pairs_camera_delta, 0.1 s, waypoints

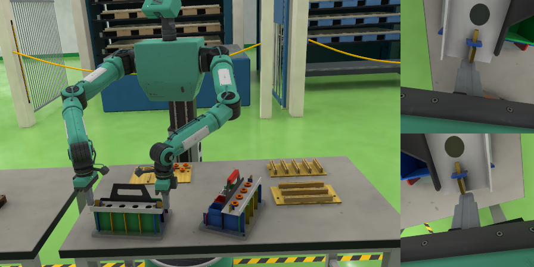R -423 264 1369, 7 94 34, -14 34 -93, 0. L -126 267 1327, 4 94 35, 12 -35 93, 0. Base. Camera 815, -5 -94 -34

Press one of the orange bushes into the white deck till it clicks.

R: position x=-4 y=+0 z=+0 rotation rx=-0.1 ry=+0.2 rz=-0.3 | L: position x=+0 y=+0 z=+0 rotation rx=+0.1 ry=-0.1 rz=+0.2 | base forward=+0 left=+0 turn_left=+0.0
